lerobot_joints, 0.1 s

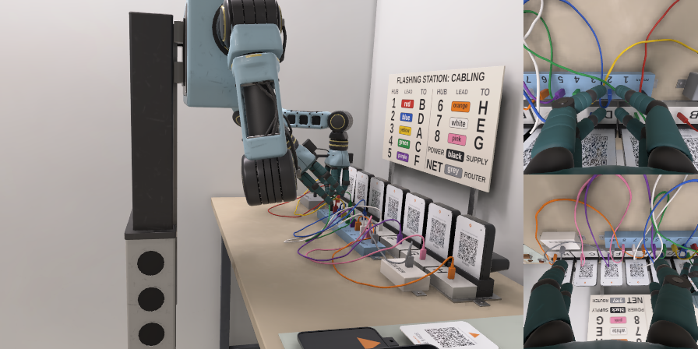R joints 5 21 -76 128 -34 -97 -20, 310 -15 179, 70 0 -71, 0 100 0, 112, tips 19 -66 131, 19 66 131, -19 66 131, -19 -66 131. L joints 27 43 -43 98 49 -91 -54, 441 248 112, -2 0 -100, 1 100 0, 11, tips 19 13 131, 19 -13 131, -19 -14 131, -19 13 131. Torso joints 841. Base. Camera -68 -1040 407, 20 96 -18, 98 -20 3
{"right_j1.pos": 4.7, "right_j2.pos": 20.8, "right_j3.pos": -76.4, "right_j4.pos": 128.3, "right_j5.pos": -34.4, "right_j6.pos": -96.6, "right_j7.pos": -19.8, "right_grip.pos": 100, "right_thumb_x.pos": 18.6, "right_thumb_y.pos": -65.9, "right_thumb_z.pos": 131.3, "right_index_x.pos": 18.6, "right_index_y.pos": 66.1, "right_index_z.pos": 131.3, "right_middle_x.pos": -18.6, "right_middle_y.pos": 66.0, "right_middle_z.pos": 131.4, "right_ring_x.pos": -18.6, "right_ring_y.pos": -65.6, "right_ring_z.pos": 131.3, "left_j1.pos": 27.0, "left_j2.pos": 43.2, "left_j3.pos": -43.0, "left_j4.pos": 98.2, "left_j5.pos": 49.4, "left_j6.pos": -91.3, "left_j7.pos": -54.4, "left_grip.pos": 10, "left_thumb_x.pos": 18.6, "left_thumb_y.pos": 13.3, "left_thumb_z.pos": 131.0, "left_index_x.pos": 18.6, "left_index_y.pos": -13.5, "left_index_z.pos": 130.9, "left_middle_x.pos": -18.6, "left_middle_y.pos": -14.0, "left_middle_z.pos": 131.0, "left_ring_x.pos": -18.6, "left_ring_y.pos": 13.5, "left_ring_z.pos": 131.3, "t1.pos": 841.1, "forward.pos": 0.0, "left.pos": 0.0, "turn_left.pos": 0.0}

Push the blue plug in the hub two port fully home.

{"right_j1.pos": 4.7, "right_j2.pos": 20.8, "right_j3.pos": -76.4, "right_j4.pos": 128.3, "right_j5.pos": -34.4, "right_j6.pos": -96.6, "right_j7.pos": -19.8, "right_grip.pos": 100, "right_thumb_x.pos": 18.6, "right_thumb_y.pos": -65.9, "right_thumb_z.pos": 131.3, "right_index_x.pos": 18.6, "right_index_y.pos": 66.2, "right_index_z.pos": 131.5, "right_middle_x.pos": -18.6, "right_middle_y.pos": 66.0, "right_middle_z.pos": 131.4, "right_ring_x.pos": -18.6, "right_ring_y.pos": -65.2, "right_ring_z.pos": 131.7, "left_j1.pos": 26.1, "left_j2.pos": 42.0, "left_j3.pos": -44.1, "left_j4.pos": 95.6, "left_j5.pos": 47.5, "left_j6.pos": -88.4, "left_j7.pos": -54.6, "left_grip.pos": 9, "left_thumb_x.pos": 18.6, "left_thumb_y.pos": 13.2, "left_thumb_z.pos": 130.6, "left_index_x.pos": 18.6, "left_index_y.pos": -14.1, "left_index_z.pos": 131.4, "left_middle_x.pos": -18.6, "left_middle_y.pos": -13.8, "left_middle_z.pos": 130.6, "left_ring_x.pos": -18.6, "left_ring_y.pos": 13.3, "left_ring_z.pos": 131.0, "t1.pos": 841.1, "forward.pos": -0.1, "left.pos": 0.1, "turn_left.pos": 0.0}
